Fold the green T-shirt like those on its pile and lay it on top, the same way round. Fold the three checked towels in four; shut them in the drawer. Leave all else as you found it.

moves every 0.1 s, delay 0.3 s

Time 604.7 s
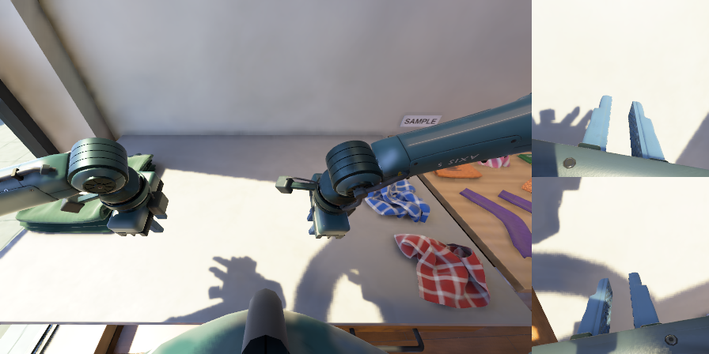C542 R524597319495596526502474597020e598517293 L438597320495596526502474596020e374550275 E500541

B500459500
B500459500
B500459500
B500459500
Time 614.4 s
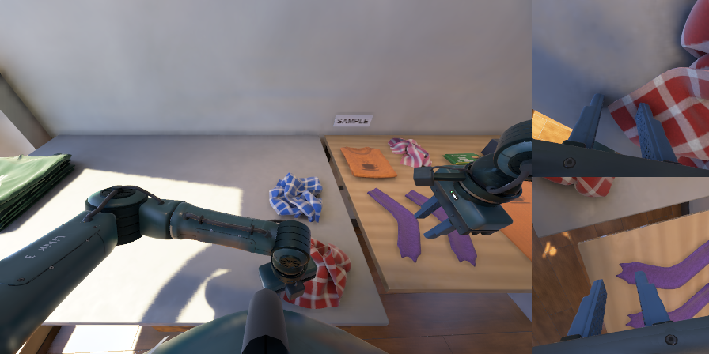C542 R580590312500598518501482598033e630536245 L508634295500600500595500533037e434571307 E500541

hold
hold
hold
L499503499499500501490
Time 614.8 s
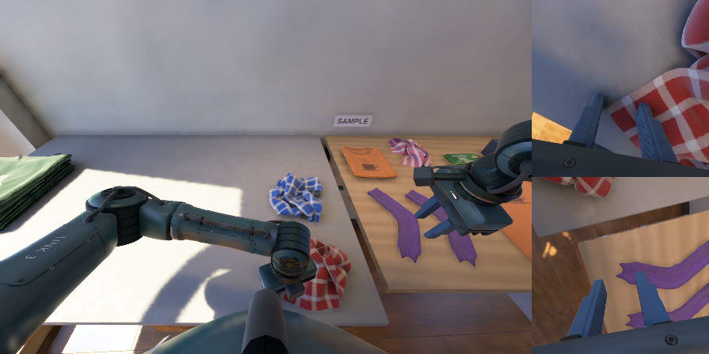C542 R580590312500598518501482598033e630536245 L508634295501600501595499532034e434572307 E500541

L499503499499500501490
hold
hold
L498502500500500500493
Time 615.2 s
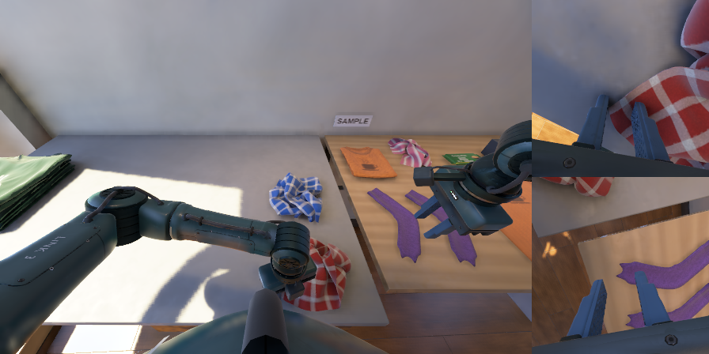C542 R580590312500598518501482598033e630536245 L509634295501600501595499532021e434572307 E500541

hold
L499503500
hold
L499503499499500501494
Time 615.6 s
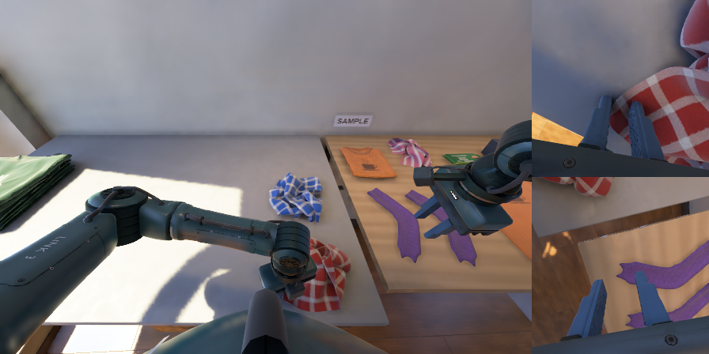C542 R580590312500598518501482598033e630536245 L508634295501600501595499532016e434572307 E500541

hold
hold
L499502499
L499502499500500501495
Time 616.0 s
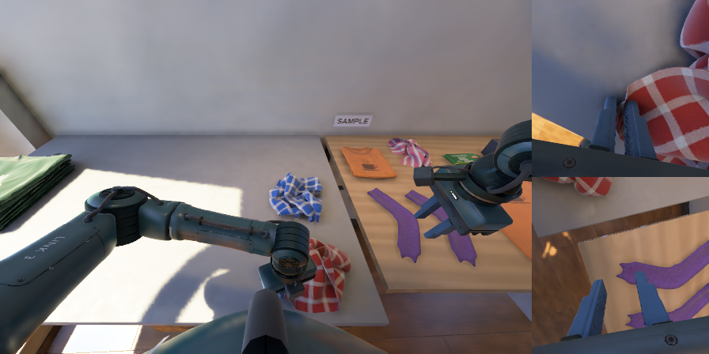C542 R580590312500598518501482598033e630536245 L509634295501600501595499532007e434572307 E500541

hold
L499503500
hold
hold
